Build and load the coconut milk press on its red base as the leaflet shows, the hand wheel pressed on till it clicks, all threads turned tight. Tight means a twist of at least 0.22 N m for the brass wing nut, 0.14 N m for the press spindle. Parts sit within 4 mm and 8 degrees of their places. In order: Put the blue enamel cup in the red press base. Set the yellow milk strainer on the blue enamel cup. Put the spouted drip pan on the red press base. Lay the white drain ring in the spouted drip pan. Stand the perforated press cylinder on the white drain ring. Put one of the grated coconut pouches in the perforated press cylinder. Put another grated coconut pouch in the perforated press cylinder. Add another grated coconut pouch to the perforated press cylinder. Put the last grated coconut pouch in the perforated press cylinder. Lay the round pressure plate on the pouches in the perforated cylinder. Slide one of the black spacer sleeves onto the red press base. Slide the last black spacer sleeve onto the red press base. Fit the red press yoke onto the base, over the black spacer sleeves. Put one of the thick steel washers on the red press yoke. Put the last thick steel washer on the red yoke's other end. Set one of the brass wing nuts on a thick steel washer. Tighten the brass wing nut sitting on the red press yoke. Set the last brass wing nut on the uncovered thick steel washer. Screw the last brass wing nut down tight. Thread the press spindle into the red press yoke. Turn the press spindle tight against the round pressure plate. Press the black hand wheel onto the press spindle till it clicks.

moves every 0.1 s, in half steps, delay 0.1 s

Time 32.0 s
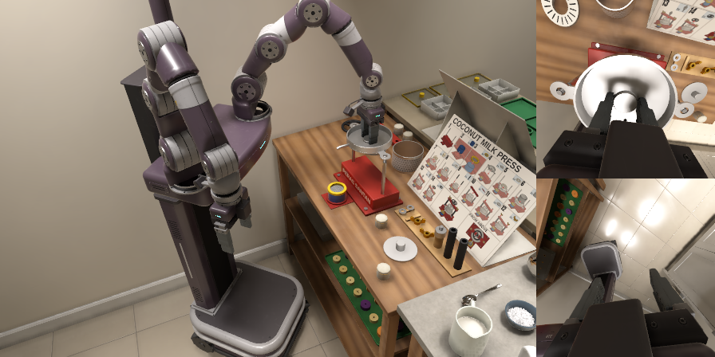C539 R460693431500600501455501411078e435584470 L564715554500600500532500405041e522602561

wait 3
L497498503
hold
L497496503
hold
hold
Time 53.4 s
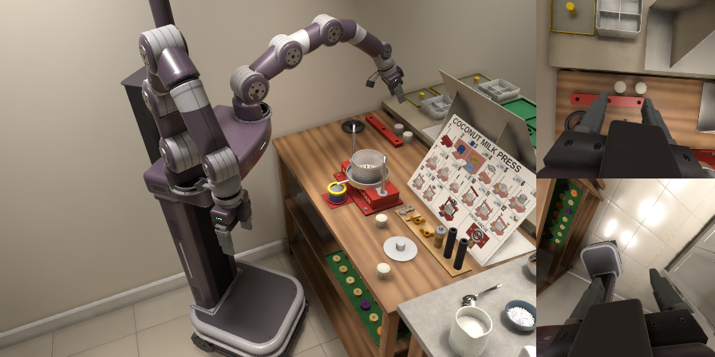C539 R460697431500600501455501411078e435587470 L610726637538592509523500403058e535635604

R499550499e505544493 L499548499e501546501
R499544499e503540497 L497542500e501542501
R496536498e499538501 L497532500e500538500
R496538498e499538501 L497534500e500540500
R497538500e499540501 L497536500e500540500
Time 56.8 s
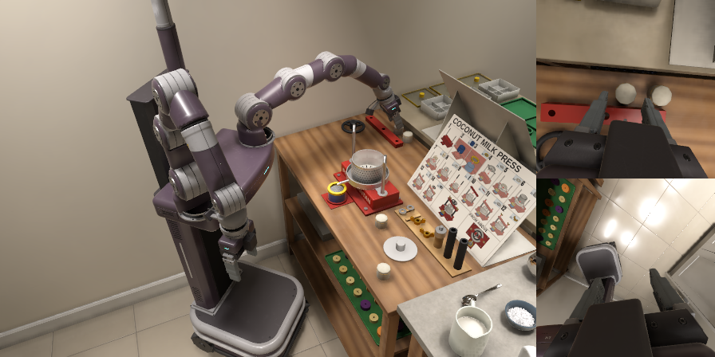C539 R460720431500600501455501411078e435612470 L611759640537592509524500403058e536669606

L507518502
L503506500
hold
L499498499
hold
L497498500500500500473
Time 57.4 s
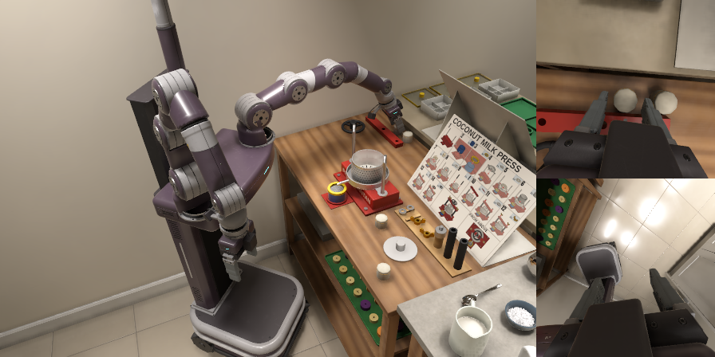C539 R460720431500600501455501411078e435612470 L613763640537592509524500403058e538676606

hold
hold
hold
L499492499
L499472499501500499496
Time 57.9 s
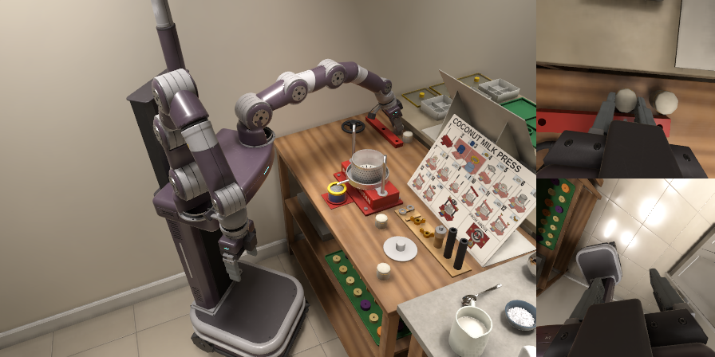C539 R460720431500600501455501411078e435612470 L613763640537592509524500403035e538676606

L497446497501502499500
L493412493500506500500
L488388481499510501500
L474392451500516500500
L459412416500522500500
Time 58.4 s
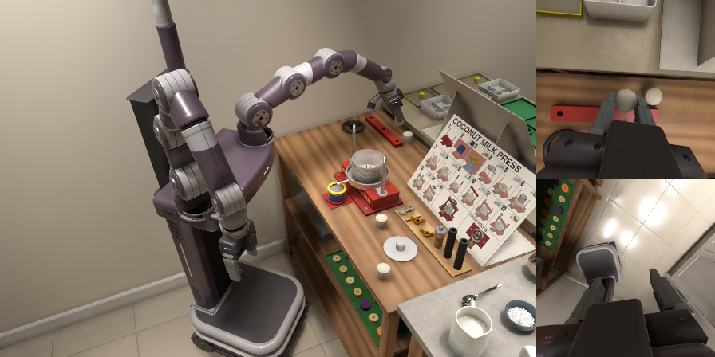C539 R460720431500600500455500411078e435612470 L612747639538592508520500402035e535662605

L448438391499524501500
L442456382497526503500
L441468378499526501500
L440470377499526501500
L439472375499526501500
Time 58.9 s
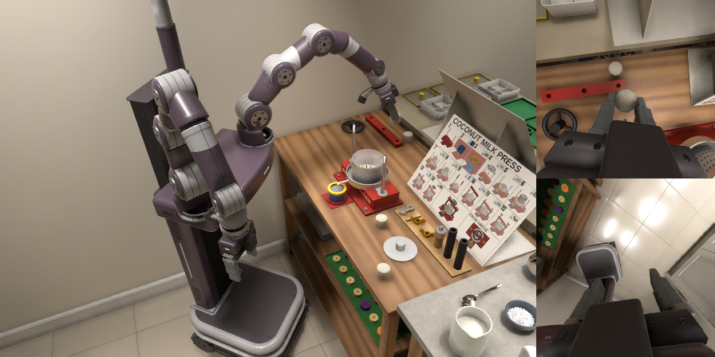C539 R460720431500600500455500411078e435612470 L600732613540592501500501400035e525637592

L439472375497526503500
L440472377499526501500
L440472377499526501500
L438472378499526501500
L440472379499526501500
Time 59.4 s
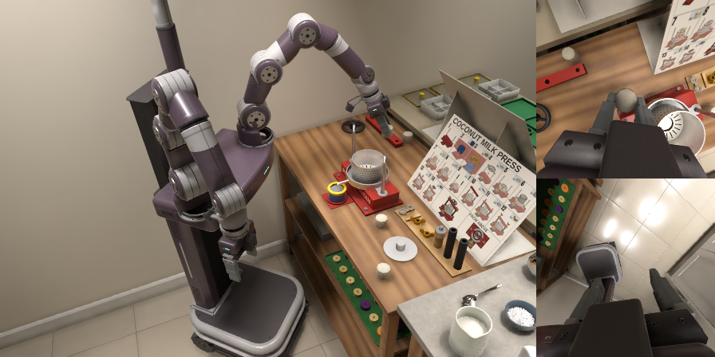C539 R460720431500600500455500411078e435612470 L585725581539592492477501403035e513623577

L441472381499526501500
L445476388499524501500
L460496420497518503500
L480514456497510503500
L492516483
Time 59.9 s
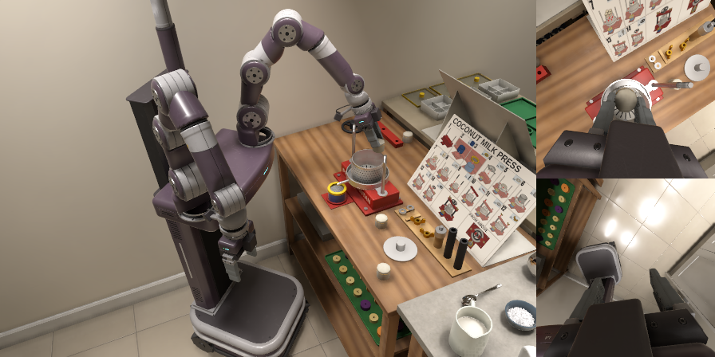C539 R460720431500600501455501411078e435612470 L571720553536592485459501409035e503616566

L496506496500502500500
hold
hold
L499512501
L497524503
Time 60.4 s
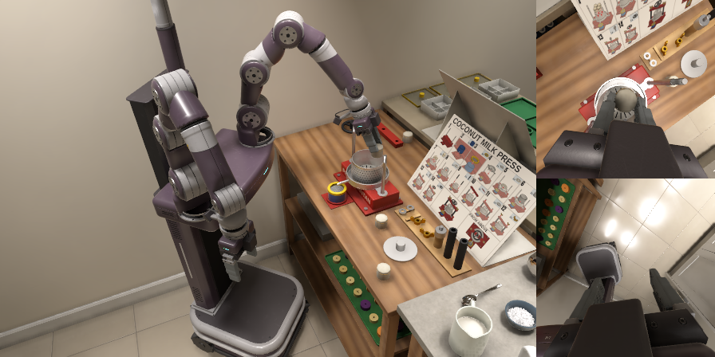C539 R460720431500600501455501411078e435612470 L570722551535592483457500410035e503617565

L497522503
L499510501
L499506501
L499510501e511506501
L500522500e517512501
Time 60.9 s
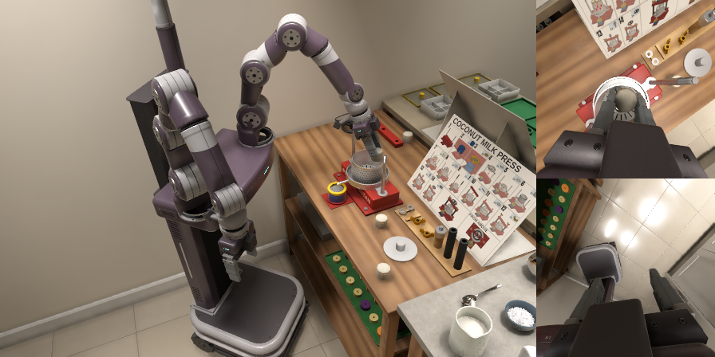C539 R460720431500600501455501411078e435612470 L570727551535592483457500410035e506620565

L500534500e521518497
Re499500501 L500548500e520534498
L500554500
L500550500
L500538500499500499500
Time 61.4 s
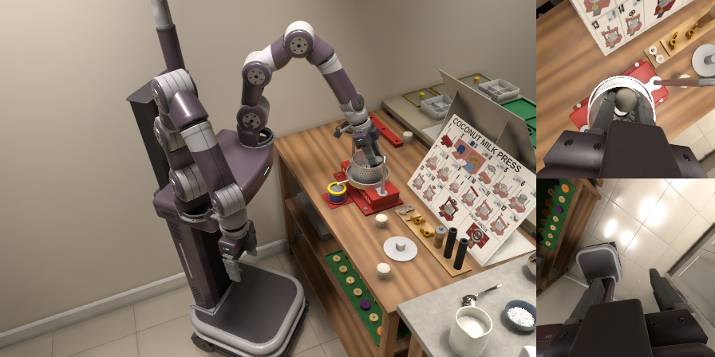C539 R460720431500600501455501411078e435612470 L571737551535592484457500410035e511627565

L499524499
L497514500
hold
L499500501
hold
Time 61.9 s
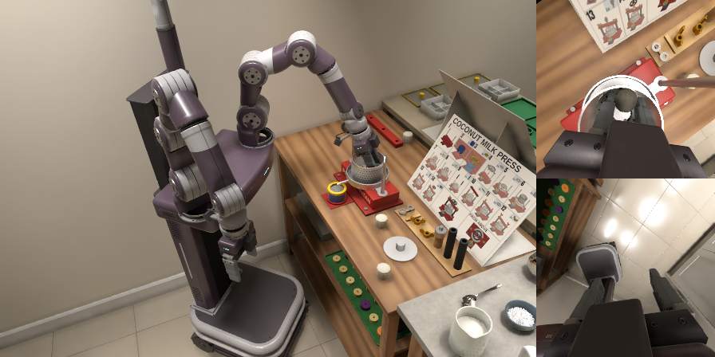C539 R460720431500600501455501411078e435611470 L571744551535592483457500410035e512633565

hold
L499500501500500500510
L499500501500500500506
hold
hold
L500486500
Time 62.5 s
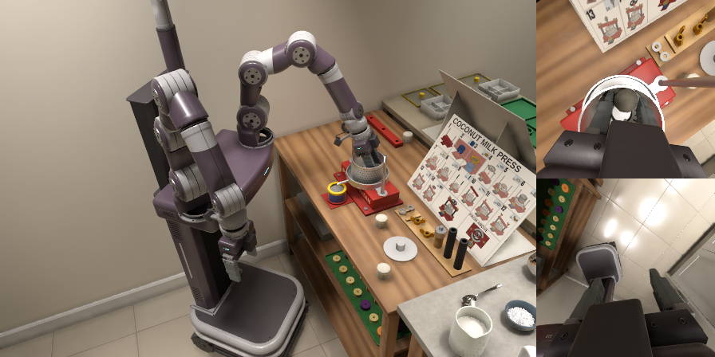C539 R460720431500600501455501411078e435612470 L571744551535592483457500410041e512633565

L500466500
L499434501
L497404500
L496384501500500503500
L493378507501502504500
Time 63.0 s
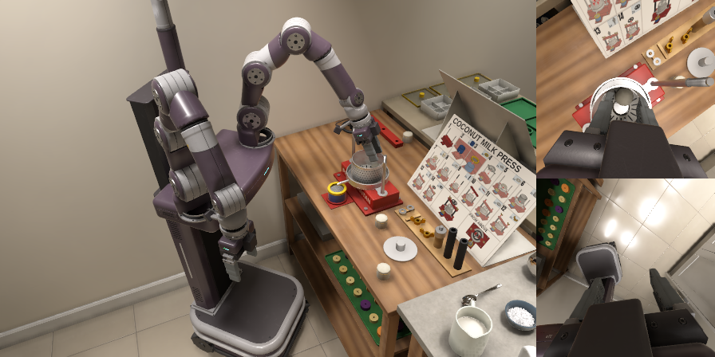C539 R460720431500600501455501411078e435612470 L571728551535592483456500410041e508623565

L477388529505508509500
L453408558511518515500
L433436584513526521500
L421464598517530525500
L418486606520532528500
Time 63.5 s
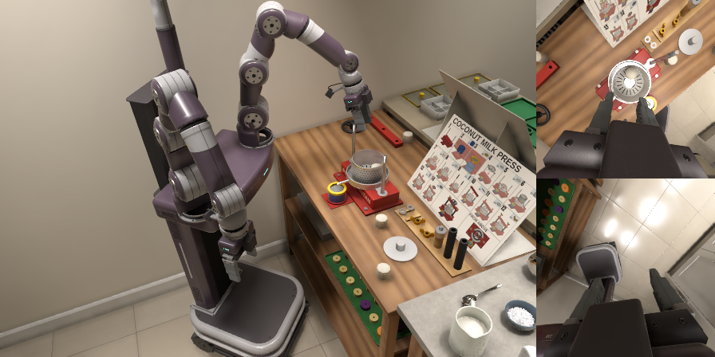C539 R460720431500600501455501411078e435612470 L560705564523596485444500417041e491610569

L419496611521534527500
L426498618524534527500
L436498623527534524500
L449498629529536523500
L461498632530536521500
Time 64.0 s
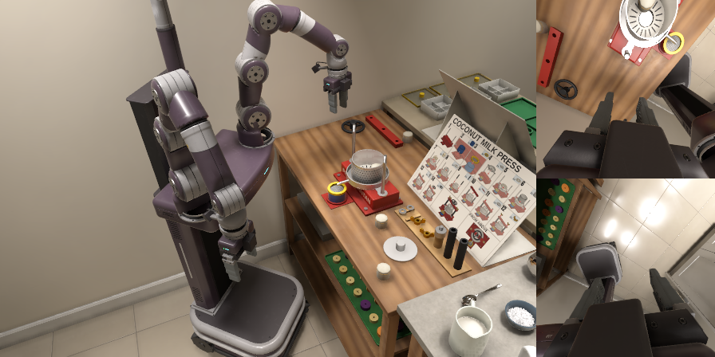C539 R460720431500600501455501411078e435612470 L542704593500600501422500438041e486609574

L473496637532534520500
L484496638532534517500
L491494637532534514500
L496494633532532512500
L496494612529528509500
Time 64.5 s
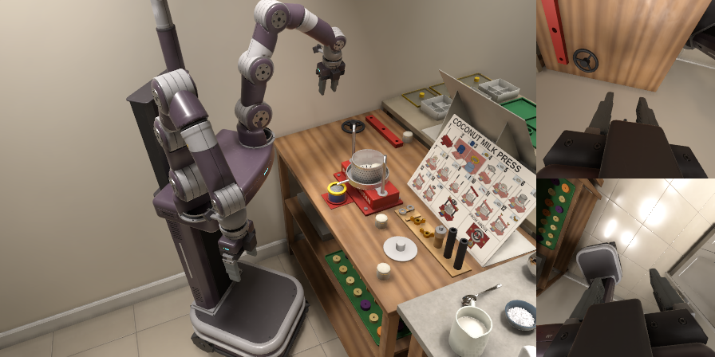C539 R460720431500600501455501411078e435612470 L537703628489596527406500465041e491611582

L497494583524520505500
L498496548514512504500
L499496520507506502500
hold
L500498500
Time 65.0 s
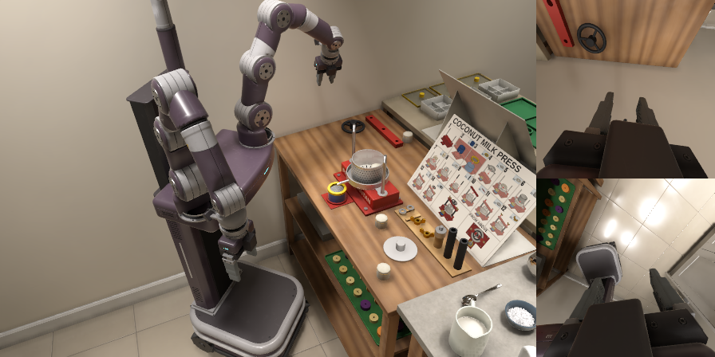C539 R460720431500600501455501411078e435612470 L537703643490591540403500477041e494613587

hold
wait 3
L500500500
hold
hold
hold
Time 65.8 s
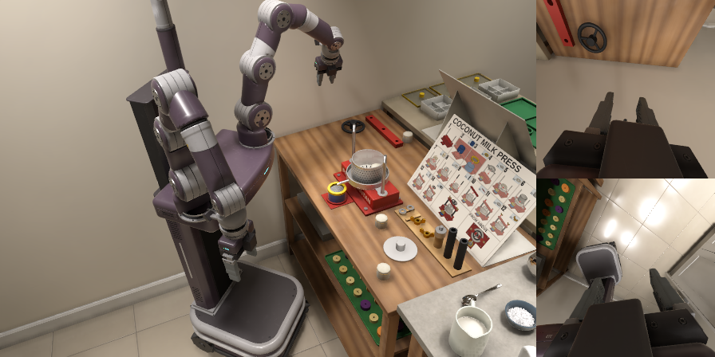C539 R460720431500600501455501411078e435612470 L537703643490591541403500477041e494613587

B503498495
B510493482
B519485464
B527479448
B531475440
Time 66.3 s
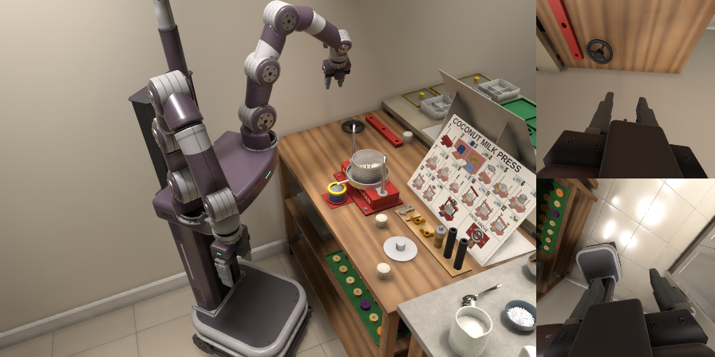C539 R455720424501600500449500414078e434612466 L547703631493591541401500484041e499613579

B532475439
B528478447
B520484461
B510492480
B506499486
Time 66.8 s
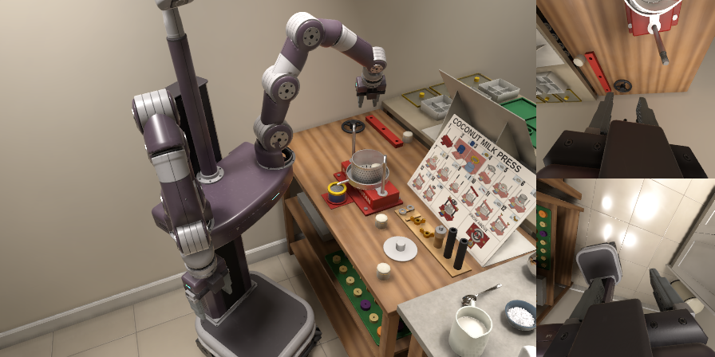C539 R442721404500600501434501425078e428611450 L570703591500591543400500502041e514613549

B510503477
B517506459
B523507446
B527507439
B526507440
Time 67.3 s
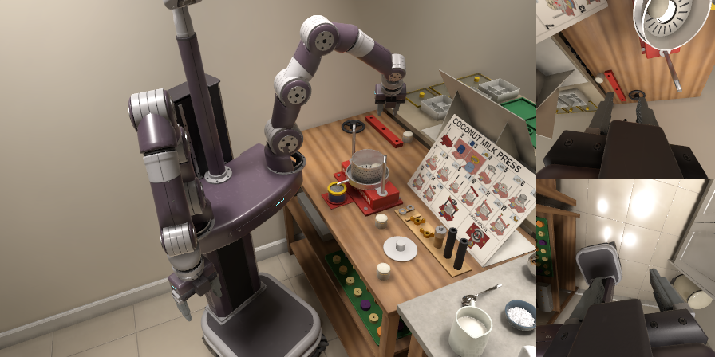C539 R436720402501600500425501434078e427612448 L586703571506591541401500515041e524613536

B522507449
B515505465
B507502484
hold
hold
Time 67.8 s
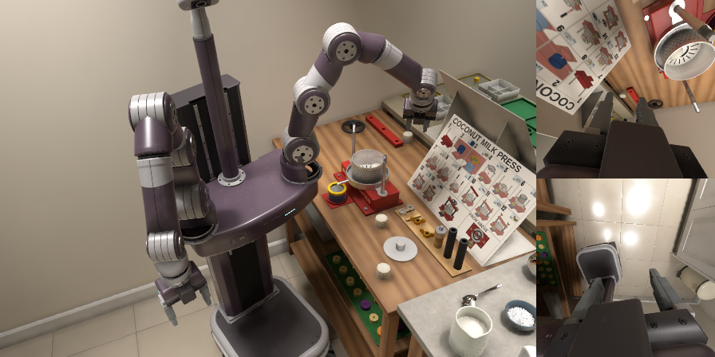C539 R430720400500600500417501444078e427611447 L601703547511591541404499528041e535613519

hold
hold
hold
hold
hold
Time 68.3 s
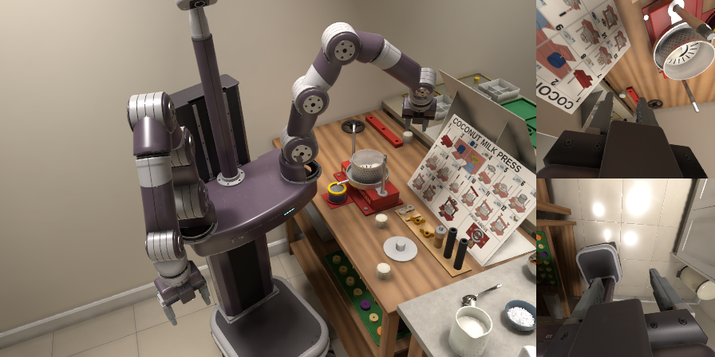C539 R429720400500600500417501444078e427612447 L601703548511591540404500528041e535613519

E501500
E513501
E535503
E564506
E594508
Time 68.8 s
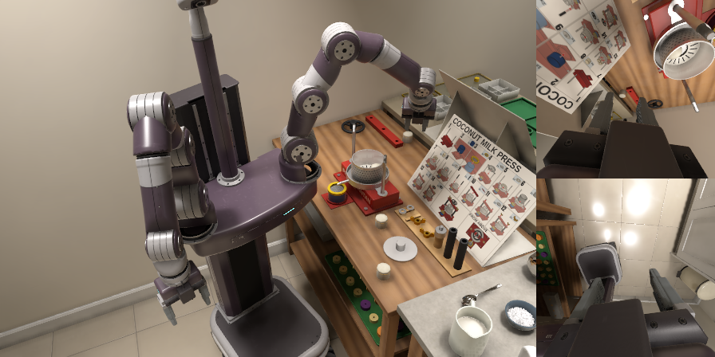C539 R429720400501600500417501444078e427612447 L600703548511591540404500528041e535613519

E622511
E645512
E661514
E669514
E670515
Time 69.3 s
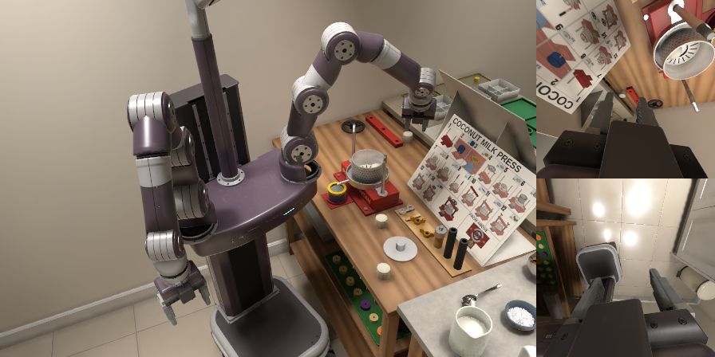C539 R429720400501600500417501444078e427612447 L600703548511591540404500528041e535613519

E663514
E649513
E628511
E601509
E570506
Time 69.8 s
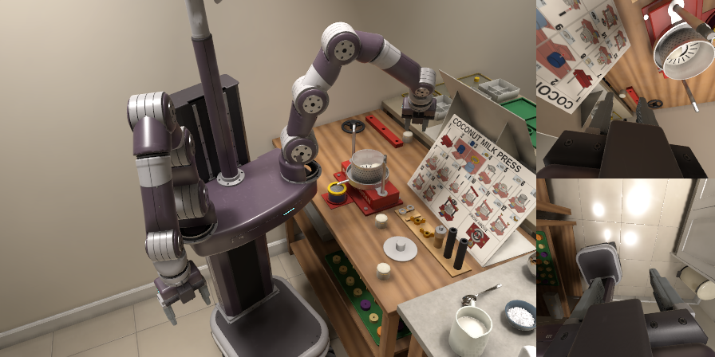C539 R429720400501600500417501444078e427612447 L600703548511591540404500528041e535613519

hold
hold
hold
hold
hold
hold
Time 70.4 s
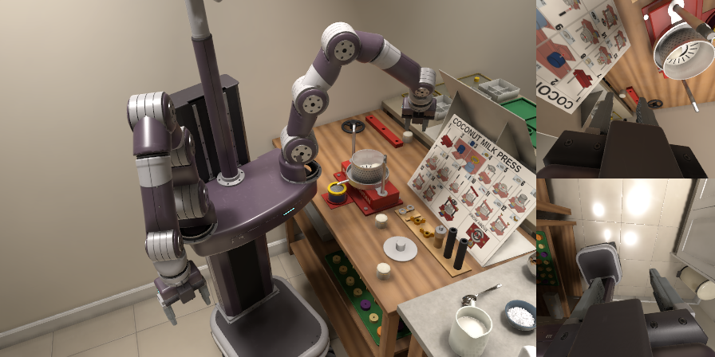C539 R429720400501600500417501444078e427612447 L600703548511591540404500528041e535613519

hold
L504510518500500500517
L508526539
L515544568
L521558590
L524566600
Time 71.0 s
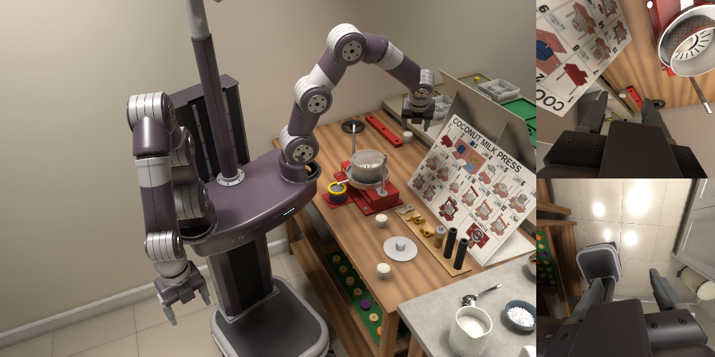C539 R429720400501600500417501444078e427612447 L603710558511591540404499528058e540616523

L524568605
L524568605
L524568605
L526568606
L526568606
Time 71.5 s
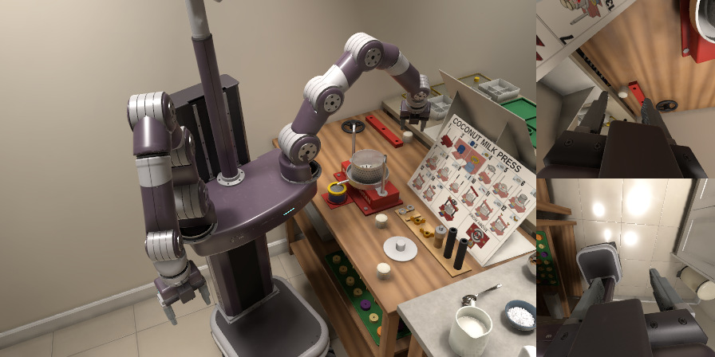C539 R429720400501600500417501444078e427612447 L610728585511591540404499528058e554629538

L523568607
L523568607
L523566602
L524562596
L518548574
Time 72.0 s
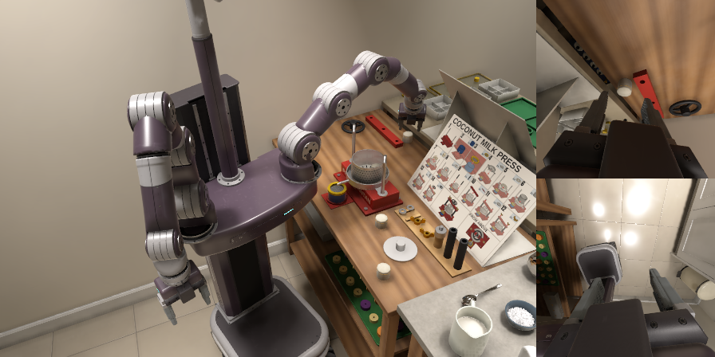C539 R429720400501600500417501444078e427612447 L616746612511591539404499528058e563650556

L511530550
L504512525
hold
L500498500
hold
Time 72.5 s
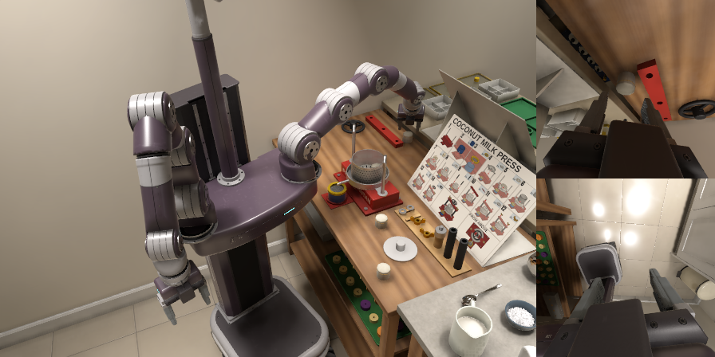C539 R429720400501600500417501444078e427612447 L618752621511591540404500528058e565663563

L500500500
L501514503501500498500
L502528508
L503538511
L503538511
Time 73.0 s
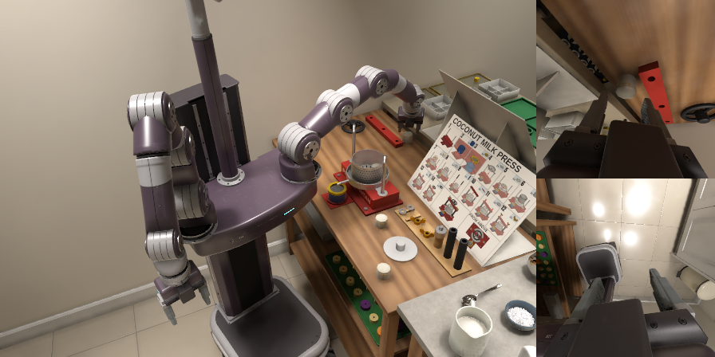C539 R429720400501600500417501444078e427612447 L619757623512591540404500528058e565666563

L501530507
L500518504
L500508500
hold
hold
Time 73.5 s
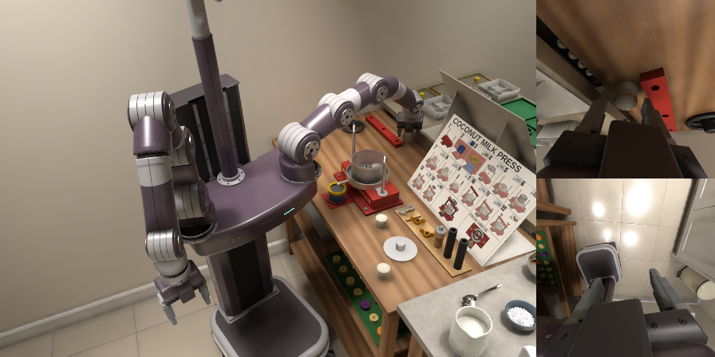C539 R429720400501600500417501444078e427612447 L619763624512591540404500528058e566673565

hold
hold
hold
L499496497
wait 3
L498496499502500501473
hold
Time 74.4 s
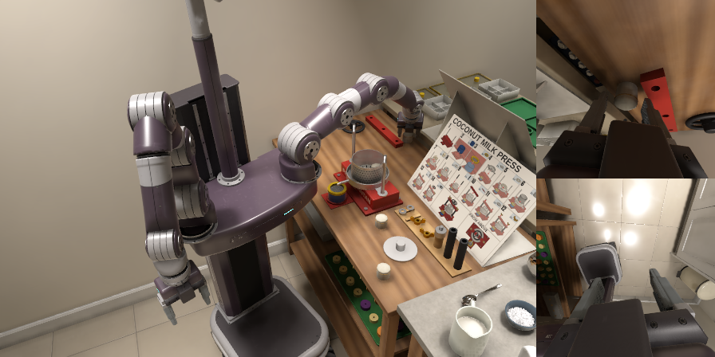C539 R429720400501600500417501444078e427612447 L619763624512591541404500528058e566673565

L498498499
hold
L498488499
L498468499500498500500
L485450485501486498500
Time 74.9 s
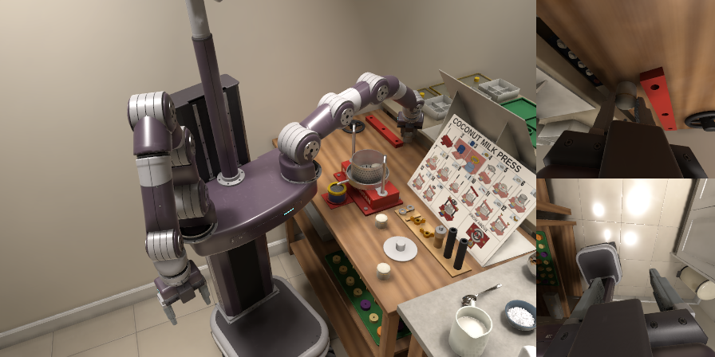C539 R429720400501600500417501444078e427612447 L619761624512590541404500528034e566672564

L462442458500468500500
L439446432500454500500
L426456415499446502500
L418468409497442501500
L417474406497440501500
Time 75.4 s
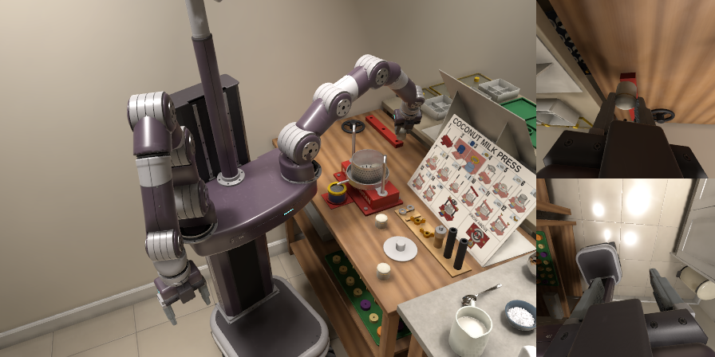C539 R429720400500600500417500444078e427612447 L607749610499590543400501494034e564653557

L417478406498442503500
L420478410498444503500
L431480423499452502500
L450486442497464501500
L470492467496480503500
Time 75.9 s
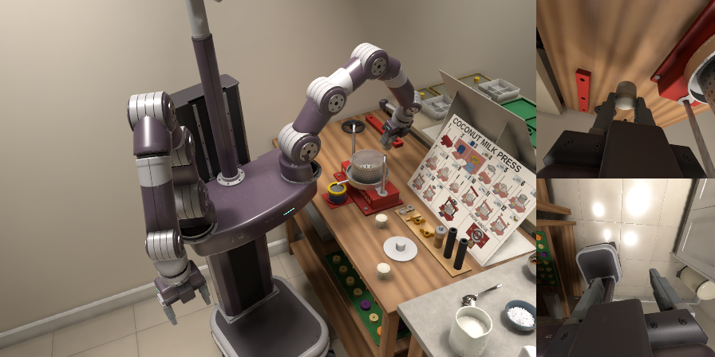C539 R429720400500600500417500444078e427612447 L588743588480590538414502449034e559640546

L487496486499490502500
L496498495
L497498498500500500500
L498498499
L498498499
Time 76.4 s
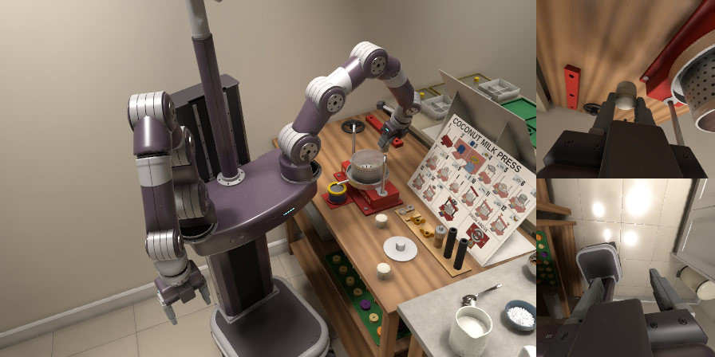C539 R429720400500600500417501444078e427612447 L586743585477590536417501444034e559638544

R498496499 L498494499
R498486499e500486500 L498484499e502484501
R498472499e501470498 L498470499e503470502
R498458499e499456497 L498456499e503458502
R498448499e501452503 L498446499e500450500
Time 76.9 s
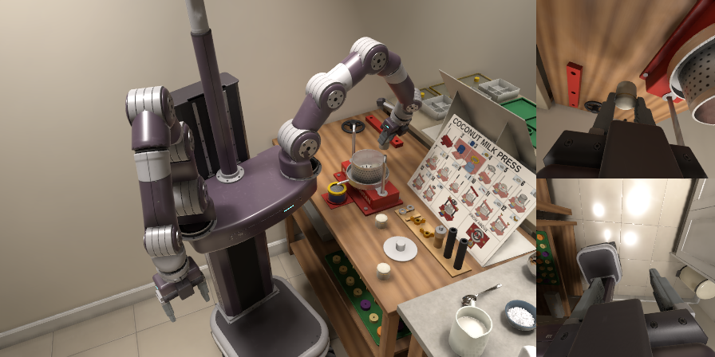C539 R429716400501600500417501444078e427609447 L586739585477590536417500444034e559635544

R498440499e500450509 L498436499e497444498
R498444499e499450506 L498440499e497448498
R498452499e500452500 L498450499e500454500
R498458499e500454496 L498456499e502456501
R498454499e501454498 L498452499e502454501
